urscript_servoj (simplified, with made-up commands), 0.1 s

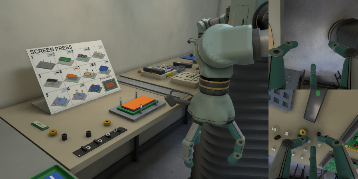R joints 88 115 -106 70 -108 88 -118, 83 -769 885, 1 1 -100, -68 -73 -2, 29, tips 0 -23 147, 20 11 147, -19 11 147. L joints 49 95 -60 118 -121 94 -83, 304 504 920, -1 1 -100, 20 -98 -1, 95, tips 0 55 146, 48 -28 146, -48 -27 147. Torso joints 375. Base. Camera 430 952 1229, 8 -94 -34, -100 -9 0
right: servoj([1.5380, 2.0025, -1.8452, 1.2299, -1.8871, 1.5382, -2.0664])
right: rq_move(203)
right: set_thumb([0.000, -0.023, 0.147])
right: set_index([0.020, 0.011, 0.147])
right: set_middle([-0.019, 0.011, 0.147])
left: servoj([0.8509, 1.6637, -1.0555, 2.0525, -2.1121, 1.6441, -1.4472])
left: rq_move(85)
left: set_thumb([0.000, 0.055, 0.146])
left: set_index([0.048, -0.028, 0.146])
left: set_middle([-0.048, -0.027, 0.147])
set_torso([0.375])
set_base([0.000, 0.000, 0.0000])

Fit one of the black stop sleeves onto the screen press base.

right: servoj([1.6274, 1.9488, -2.0004, 1.0536, -1.8095, 1.4613, -2.1605])
right: set_thumb([0.000, -0.022, 0.147])
right: set_index([0.019, 0.011, 0.147])
left: servoj([0.8513, 1.6641, -1.0551, 2.0525, -2.1122, 1.6451, -1.4479])
left: rq_move(84)
left: set_thumb([0.000, 0.056, 0.146])
set_base([0.000, 0.000, 0.0002])
